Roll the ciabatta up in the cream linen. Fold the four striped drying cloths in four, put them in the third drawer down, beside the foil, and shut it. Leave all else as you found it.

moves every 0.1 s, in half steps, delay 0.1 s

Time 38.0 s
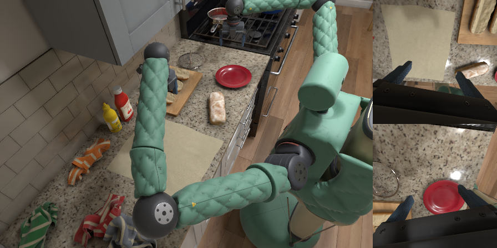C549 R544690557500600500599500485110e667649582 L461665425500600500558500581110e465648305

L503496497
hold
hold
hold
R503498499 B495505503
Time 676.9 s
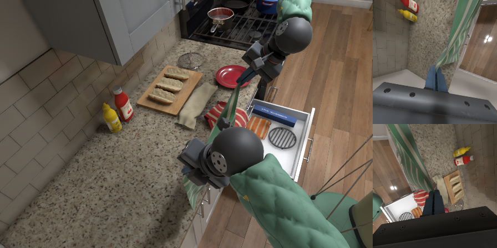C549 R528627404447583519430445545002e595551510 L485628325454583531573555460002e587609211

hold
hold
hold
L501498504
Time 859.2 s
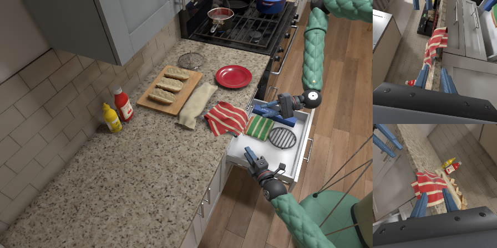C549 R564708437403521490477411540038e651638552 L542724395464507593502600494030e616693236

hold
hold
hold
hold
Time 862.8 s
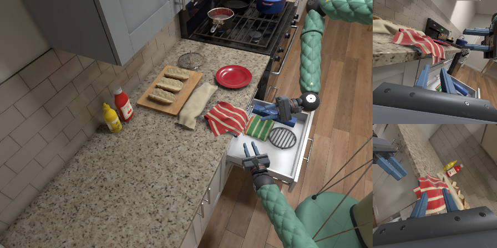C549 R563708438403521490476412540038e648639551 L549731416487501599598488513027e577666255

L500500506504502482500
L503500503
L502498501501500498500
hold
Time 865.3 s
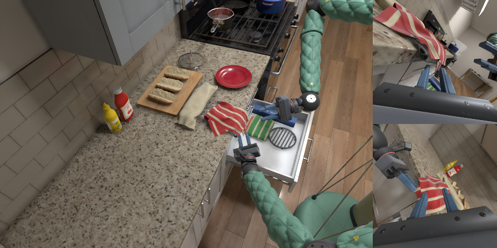C549 R563708438403521490476412540038e648639551 L545733432498500600592461501024e565658277

L505498512
L503496503
hold
hold
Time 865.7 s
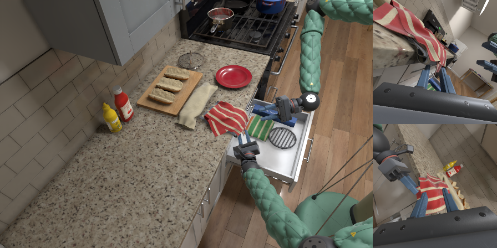C549 R563708438403521490476412540038e648639551 L545733434498500600592461501024e564658278

hold
hold
L502496501500500500476
L503496503
L503496503
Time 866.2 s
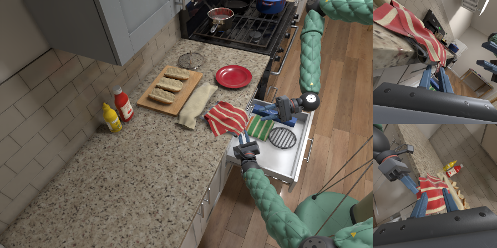C549 R563708438403521490476412540038e648639551 L545733434498500600592461501002e564658278

hold
hold
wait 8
R504496499 L509490492496498501500
R508496501 L515482486487496500500
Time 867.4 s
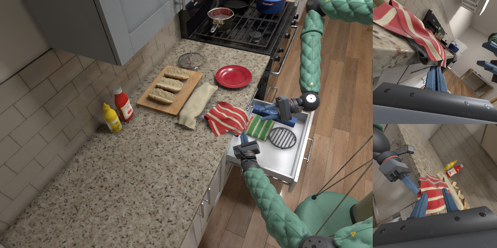C549 R563708438403521490476412541038e649639551 L546733435498501600592461502002e565658277

R515498500 L516468482479496502500
R516498501 L516454484472496503500
R516494501 L511446493467496504500
R518494504 L504438501465498504500
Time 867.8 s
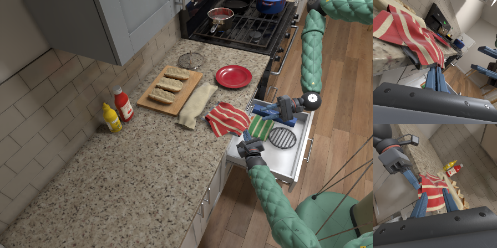C549 R566708439403521490476412540038e651638552 L548725432495518598593464512002e567656266

R516494503 L502434507465500504500
R512494502 L499430508463500505500
R509494499497500501500 L498432506467502511500
R507494498 L491428508470506516500
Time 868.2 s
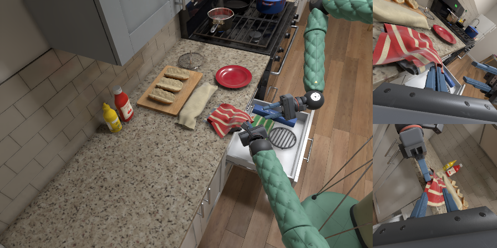C549 R569707440403521490477412541038e653638553 L548711433493543590594472521002e571662262

R505494497496502501500 L486428512471510518500
R504494495496504501500 L481428515471512520500
R504494495495502503500 L476428515472514521500
R504492495493502502500 L472428516472514521500
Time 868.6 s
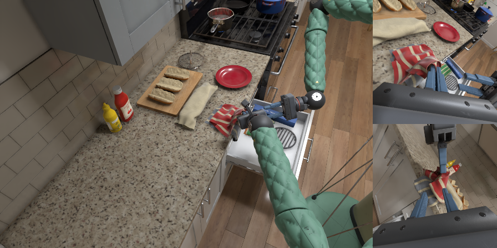C549 R569706439402520491478413544038e653638552 L544696436492561579598490517002e560641270

R504492495493502502500 L470426516472512521500
R504492493495502503500 L472426514472514521500
R504492493495502503500 L473430512472514521500
R502494494494502500500 L474432510474512521500e476404555
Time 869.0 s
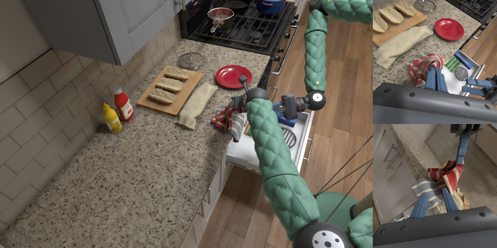C549 R569705439402518491480415549038e653640552 L537681440489574566599508507002e552619280

R502494494494502500500 L479434508476516522500e482412549
R504494493493502502500 L484438505480520523500
R505494491493502502500 L486440504484522522500
R503494490494502500500e487500496 L487442502488524524500
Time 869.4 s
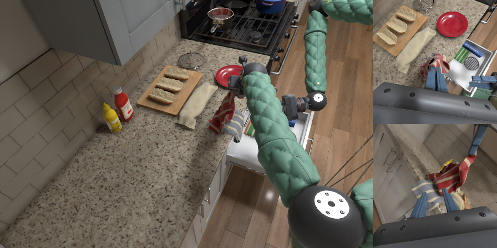C549 R570705438402517492481418553038e652641551 L532668442484582555597524492002e550601288

R501492490492502499500 L487442500490526524500
R501492490491504501500 L487444500490526524500
R501494490493504502500 L489448503491526522500
R502494488493502502500 L491446503490526524500e500460519
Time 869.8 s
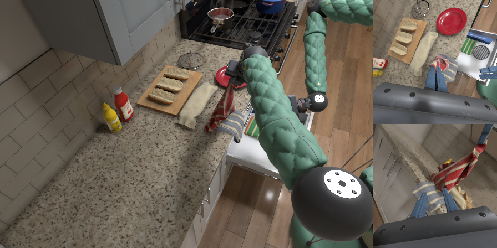C549 R570704436402516493483421559038e650642550 L528656443480583552587539471002e550591290

R500494485491502501500 L489448501490526524500e502456521
R500492485491502501500 L490448499488526524500
R500492485494502500500 L492452498489526522500
R499492485492502499500 L492450498491526522500
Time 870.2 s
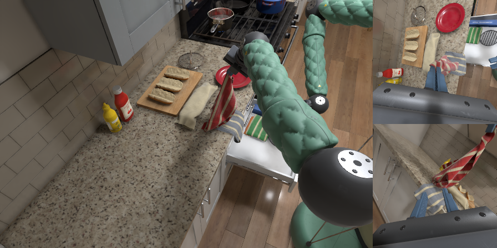C549 R569703434401515493484425564038e648644549 L526646444475583549572550452002e551580292

R499494483491502501500 L493450496490528524500
R499492483491504501500 L494450494490528524500
R499492483491504501500 L496452494490524524500e505468510
R499494483491502501500 L497450495490522526500e506462513
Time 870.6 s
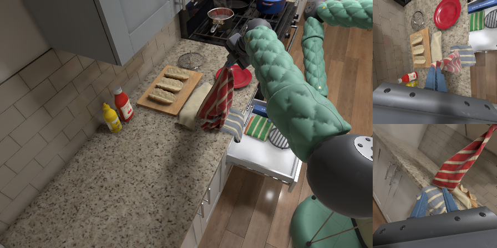C549 R568702431401514495486429569038e646647547 L524636443471582549551557435002e552572291

R497492482489502501500 L496448494489522528500e507464511
R498492480487502502500 L494452492489520528500e508466507
R497492478487504502500 L494454487491518529500
R495492477487504502500 L492450485490518530500
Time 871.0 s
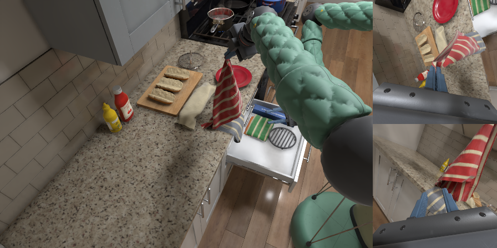C549 R568701427401513495488435575038e643651544 L522625442461579547527559424002e555562291

R495492477487502502500 L490452484490518530500
R495492475487502502500e478510484 L490452484490520530500
R493492475487502502500 L491452482490520530500
R491492474487504502500 L492452480491518529500
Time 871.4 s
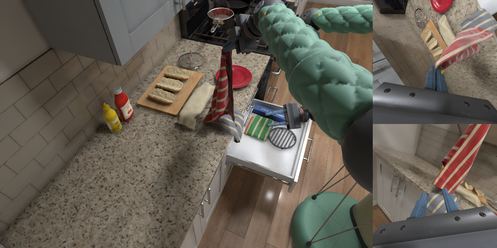C549 R566699422401511496491443582038e639654541 L519615439451572548502557418002e558554287

R494494473487504502500 L490454480491518529500
R494492473487502502500 L489454482490520530500
R492490472487502500500 L491456482493518529500e512478489
R491492474489502501500 L492458480493516527500e511482487
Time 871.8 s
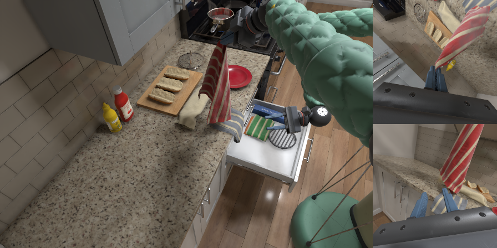C549 R564698417400509498493452588038e635659537 L516606436442564551478548415002e562548283

R494494479491502501500 L495468484493512521500
R497496484493502502500 L497478489496510513500
L500488494498506508500
hold
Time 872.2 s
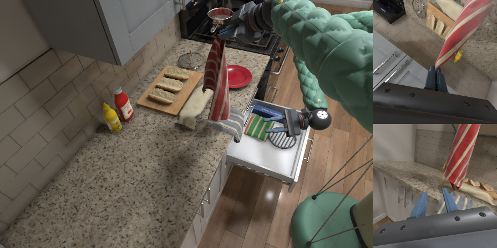C549 R562698413400508499495458590038e633662534 L515600433439558554465541416002e563545280

R503496499 L503496499500500500500
hold
hold
hold
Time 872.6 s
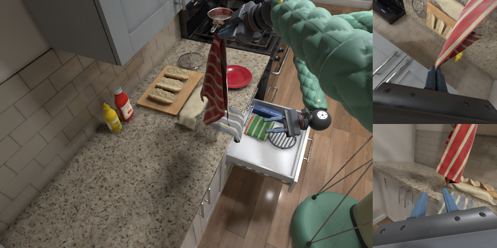C549 R562698414400508499495458590038e633662534 L515600434439558554465541416002e563545280

hold
R502498494 L504496495
hold
hold
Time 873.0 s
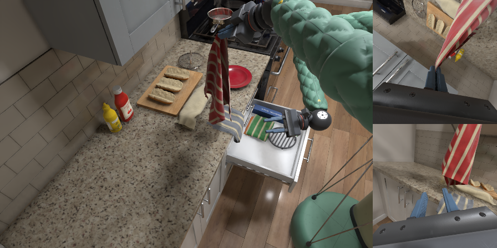C549 R562698413400508499495458590038e633662534 L515600433439558554465541416002e563545280

hold
hold
R501496496
hold
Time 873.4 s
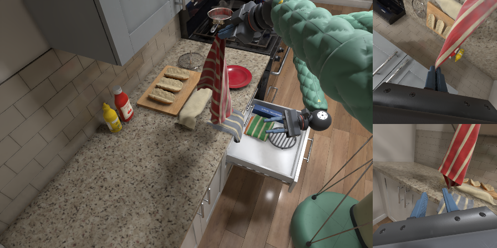C549 R562698413400508499495458590038e633662534 L515600433439558554465541416002e563545280

hold
hold
hold
hold
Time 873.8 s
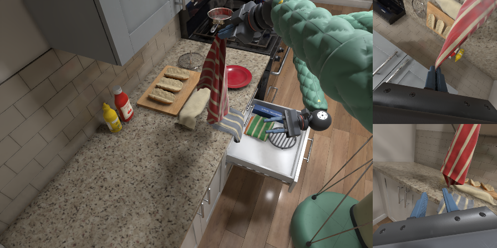C549 R562698413400508499495458590038e633662534 L515600433439558554465541416002e563545280

hold
hold
hold
hold
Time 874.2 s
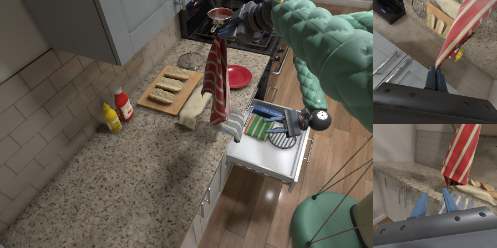C549 R562698413400508499495458590038e633662534 L515600433439558554465541416002e563545280

hold
hold
hold
hold
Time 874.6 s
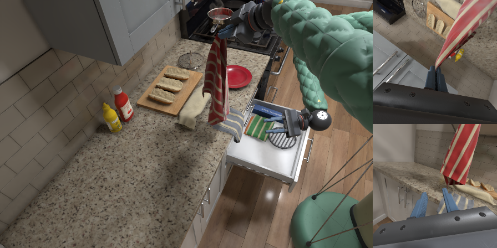C549 R562698413400508499495458590038e633662534 L515600433439558554465541416002e563545280

hold
hold
hold
hold
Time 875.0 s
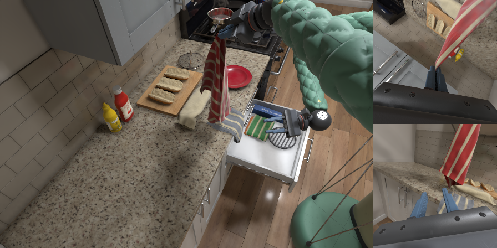C549 R562698413400508499495458590038e633662534 L515600433439558554465541416002e563545280

hold
hold
hold
hold
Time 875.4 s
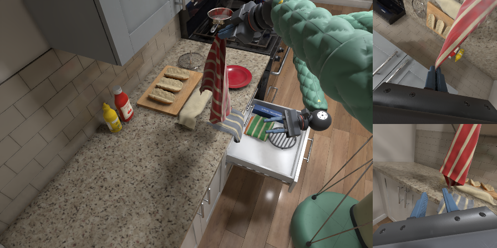C549 R562698413400508499495458590038e633662534 L515600433439558554465541416002e563545280

hold
hold
hold
hold
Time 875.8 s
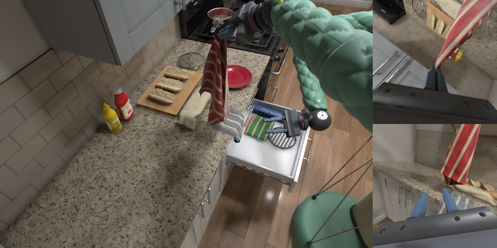C549 R562698413400508499495458590038e633662534 L515600433439558554465541416002e563545280

hold
hold
hold
hold
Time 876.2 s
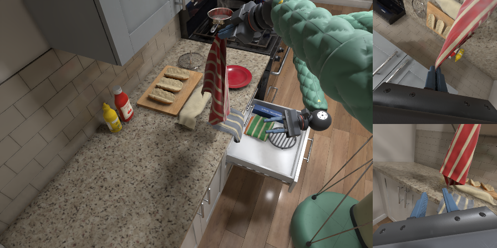C549 R562698413400508499495458590038e633662534 L515600433439558554465541416002e563545280

hold
hold
hold
hold
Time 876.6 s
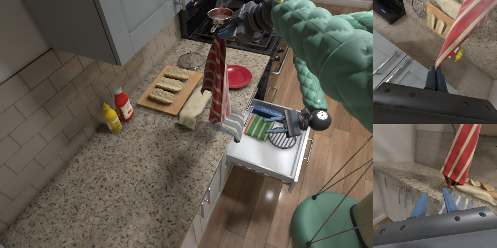C549 R562698413400508499495458590038e633662534 L515600433439558554465541416002e563545280

hold
hold
hold
hold
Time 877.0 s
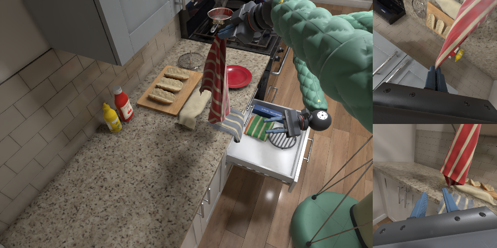C549 R562698413400508499495458590038e633662534 L515600433439558554465541416002e563545280

hold
hold
hold
hold
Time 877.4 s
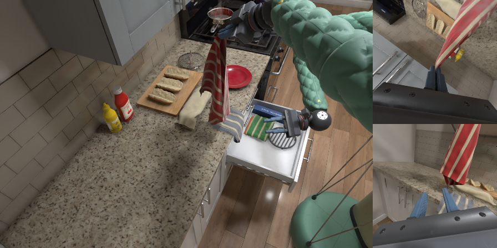C549 R562698413400508499495458590038e633662534 L515600433439558554465541416002e563545280

hold
hold
Le486530504
Le475558498
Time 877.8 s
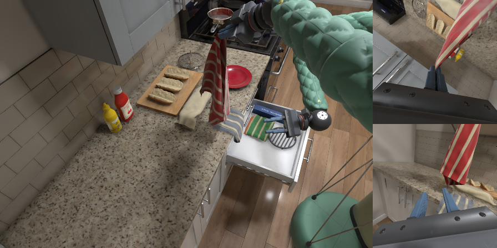C549 R562698413400508499495458590038e633662534 L515600433439558554465541416002e563547279

Le470580497
Le469586498
Le470590501
Le473588504
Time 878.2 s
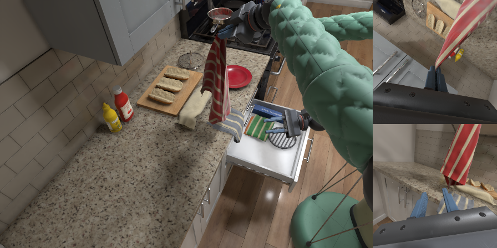C549 R562698413400508499495458590038e633662534 L515600433439558554465541416002e557563278

Le477588507
Le479588508
Le481586513
Le483590513
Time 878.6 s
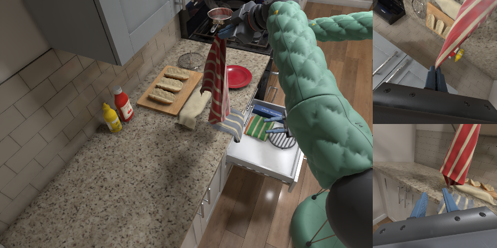C549 R562697413400508499495458590038e633662534 L515600433439558554465541416002e553580278

Le486588519
Le488590517
Le491588522
Re498500499 Le494586525
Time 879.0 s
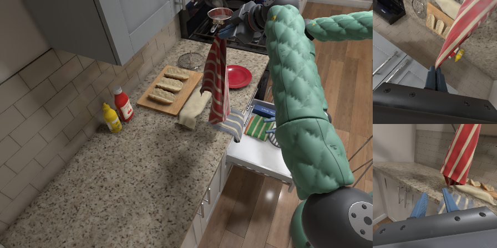C549 R562698413400508499495458590038e633662534 L515600433439558554465541416002e551598281

Re493494502 Le495586528
Le498586531
Le501586536
Le504582535
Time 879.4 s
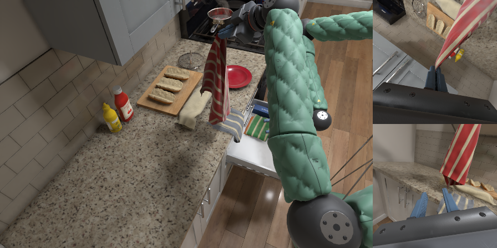C549 R562698413400508499495458590038e632661534 L515600433439558554465541416002e551615287

Le506582540
Le509582545
Le511580544
Le514576549
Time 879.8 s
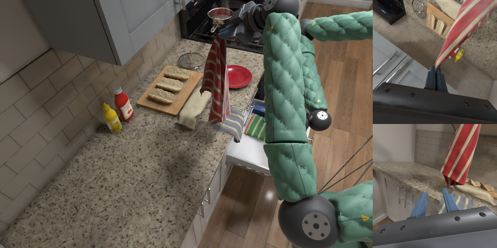C549 R562698413400508499495458590038e632662534 L515600433439558554465541416002e552631295

Le516574554
Le517566545
Le512540529
hold
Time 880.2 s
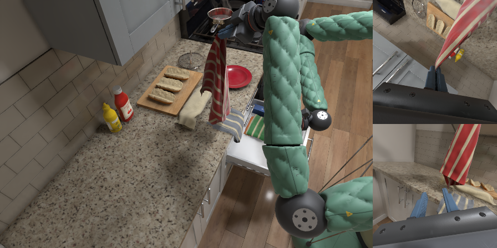C549 R562698413400508499495458590038e632662533 L515600433439558554465541416002e555644304

hold
hold
hold
R502498494498500499500 L500496494499500504500
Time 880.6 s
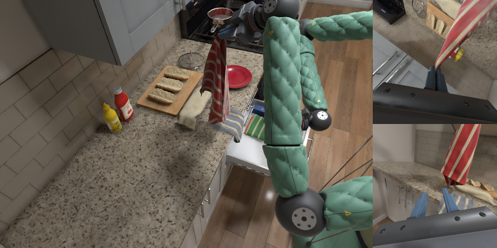C549 R562698413400508499495458590038e632662533 L515600433439558554465541416002e555644304

R499496489496500501500 L497496489499500510500
R497494484493502502500 L493494481498502518500
R495494477491504503500 L487494475497502522500
R494494473489504503500 L484492470498502527500
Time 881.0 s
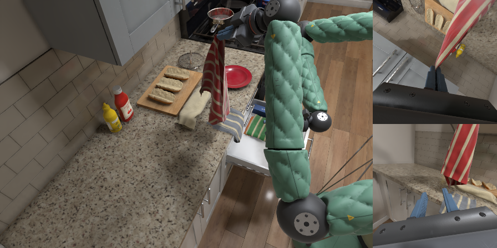C549 R561697410400507500497462593038e631664531 L513600430433551553460535415002e556644298

R492494472487502502500 L484492465497502528500
R490492474487502502500e480514479 L482492463498502527500
R490492472487504502500e477516474 L482492463496502526500
R490494472489504503500e478518472 L481492462495502528500
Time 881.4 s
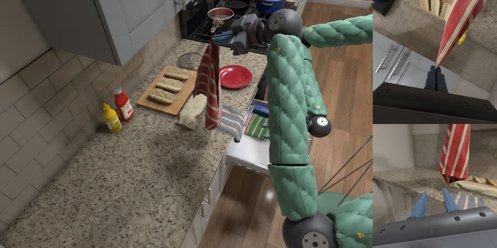C549 R558696404400506501499472596038e627669525 L508599423424538553453524415002e557645288

R489494469488504505500e479520472 L479490460497502528500
R489494469486502504500e482520471 L478492457498502527500
R489492469487502502500e482518471 L479490455498500527500
R487494469489504503500e480518471 L479492453498498525500
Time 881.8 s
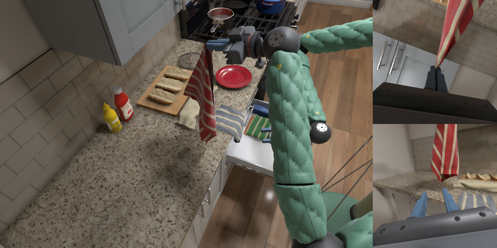C549 R555695397400504503503483598038e623674519 L502597413418521553448511415002e560647276

R485494468486504504500e479520466 L478494451500496521500
R486494466486502504500 L476496444502496520500
R486494466486502504500 L477496442502496520500
R484494465489502503500 L477498440502496520500e527526456
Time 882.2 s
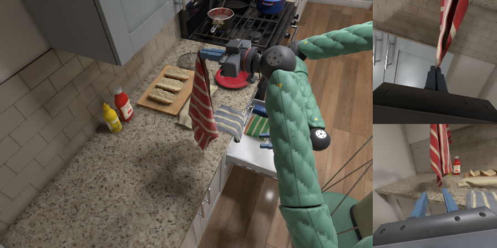C549 R551695391400501505505492600038e619679512 L497597402414510551449505414002e565650265

R486494466489502503500 L477498442501496517500e525524460
R490496474491502503500 L483498455502496513500
R493496481493502502500 L489498467501498509500
L497496484
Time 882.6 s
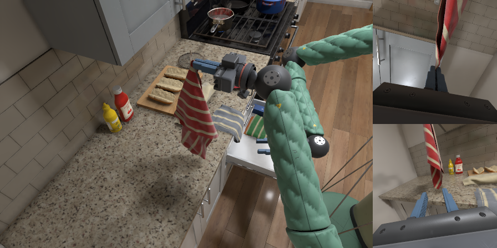C549 R548694385400500507507499600038e617683506 L492598393413500549451501413002e569654258

L500496494499500502500
hold
hold
L504496501
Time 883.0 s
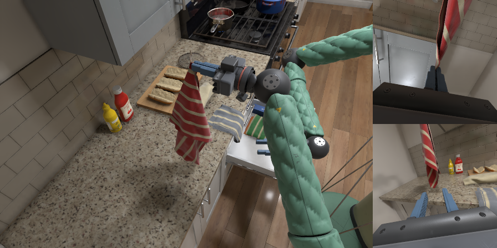C549 R548694385400500507507500600038e617683506 L492598392413500549451500413002e570654257

hold
hold
hold
hold
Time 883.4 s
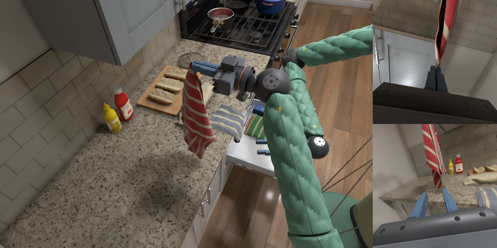C549 R548694385400500507507500600038e617683505 L492598392413500549451500413002e569654257

hold
R502498501 L503496503
hold
hold
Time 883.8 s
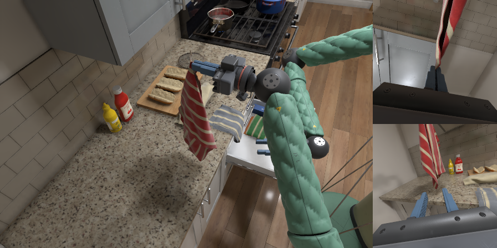C549 R548694385400500507507500600038e617683506 L492597392413500549451500413002e569654257

hold
hold
hold
hold
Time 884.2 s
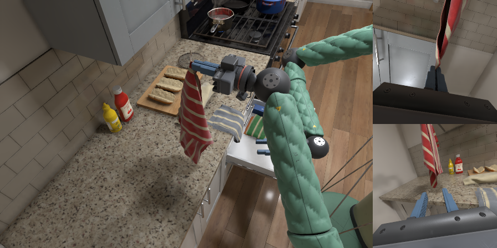C549 R548694386400500507507500600038e617683506 L492597392413500549451500413002e569654257

hold
hold
hold
hold
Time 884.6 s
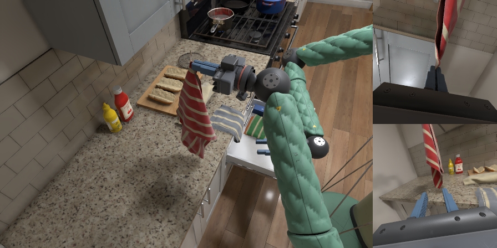C549 R548694386400500507507500600038e617683506 L492597392413500549451500413002e569654257

hold
hold
hold
hold
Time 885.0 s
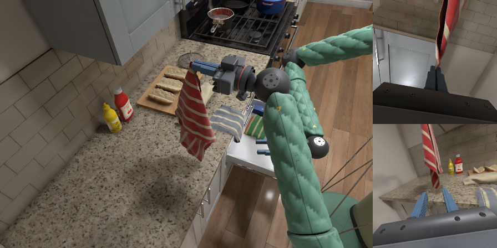C549 R548694386400500507507500600038e617683506 L492597392413500549451500413002e569654257

hold
hold
hold
hold
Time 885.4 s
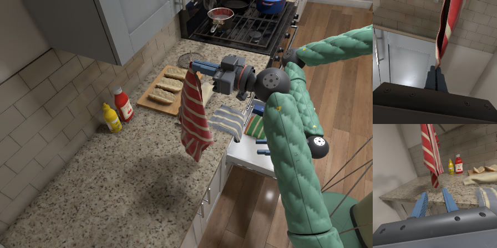C549 R548694386400500507507500600038e617683506 L492597392413500549451500413002e569654257

hold
hold
hold
hold
